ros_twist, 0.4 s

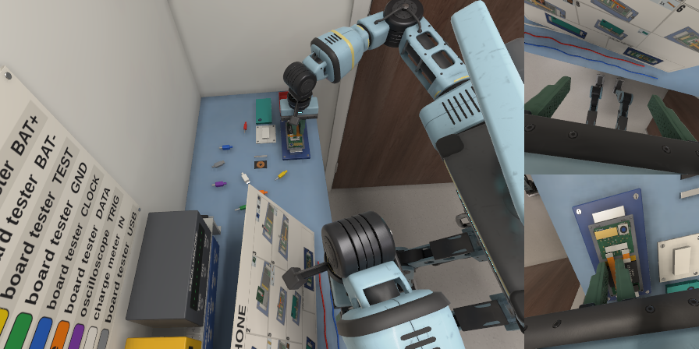R 466 -449 51, 0 0 -100, 100 -4 0, 12. L 461 78 217, 0 0 -100, 0 -100 0, 110. Base. Camera 555 204 796, 5 -55 -83, -99 5 -9

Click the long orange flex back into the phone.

right_twist: {linear: {x: -0.002, y: -0.040, z: -0.017}, angular: {x: 0.00, y: 0.00, z: 0.00}}
right_gripper: {position: 0.000}
left_twist: {linear: {x: 0.000, y: 0.000, z: 0.000}, angular: {x: 0.00, y: 0.00, z: 0.00}}
left_gripper: {position: 0.110}
cmd_vel: {linear: {x: 0.000, y: 0.000}, angular: {z: 0.000}}
